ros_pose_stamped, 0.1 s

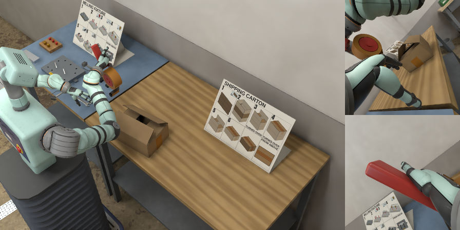R 525 217 355, 37 93 0, 93 -37 7, 0, tips 53 81 65, 18 32 65, 4 34 61. L 367 211 108, 23 -42 -88, -42 77 -48, 81, tips 12 11 103, 18 -89 104, 3 -89 105. Base. Camera -313 -1283 1643, 45 52 -73, 72 -69 -5
right_pose: {position: {x: 0.5245, y: 0.2167, z: 0.3545}, orientation: {x: -0.571, y: -0.415, z: -0.600, w: 0.377}}
right_gripper: {position: 0.0000}
right_thumb: {thumb_x: 0.0533, thumb_y: 0.0810, thumb_z: 0.0655}
right_index: {index_x: 0.0181, index_y: 0.0324, index_z: 0.0654}
right_middle: {middle_x: 0.0039, middle_y: 0.0341, middle_z: 0.0607}
left_pose: {position: {x: 0.3668, y: 0.2109, z: 0.1077}, orientation: {x: -0.241, y: 0.938, z: -0.242, w: 0.060}}
left_gripper: {position: 0.0806}
left_thumb: {thumb_x: 0.0125, thumb_y: 0.0106, thumb_z: 0.1030}
left_index: {index_x: 0.0176, index_y: -0.0892, index_z: 0.1042}
left_middle: {middle_x: 0.0034, middle_y: -0.0893, middle_z: 0.1053}
base: {forward: 0.0000, left: 0.0000, turn_left: 0.000}

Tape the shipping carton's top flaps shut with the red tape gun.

right_pose: {position: {x: 0.5255, y: 0.2179, z: 0.3541}, orientation: {x: -0.574, y: -0.418, z: -0.596, w: 0.374}}
right_thumb: {thumb_x: 0.0538, thumb_y: 0.0796, thumb_z: 0.0668}
right_index: {index_x: 0.0179, index_y: 0.0328, index_z: 0.0587}
right_middle: {middle_x: 0.0042, middle_y: 0.0356, middle_z: 0.0543}
left_pose: {position: {x: 0.3676, y: 0.2117, z: 0.1072}, orientation: {x: -0.242, y: 0.938, z: -0.242, w: 0.060}}
left_thumb: {thumb_x: 0.0125, thumb_y: 0.0107, thumb_z: 0.1030}
left_index: {index_x: 0.0176, index_y: -0.0893, index_z: 0.1042}
left_middle: {middle_x: 0.0036, middle_y: -0.0890, middle_z: 0.1053}
base: {forward: -0.0027, left: -0.0033, turn_left: 0.009}
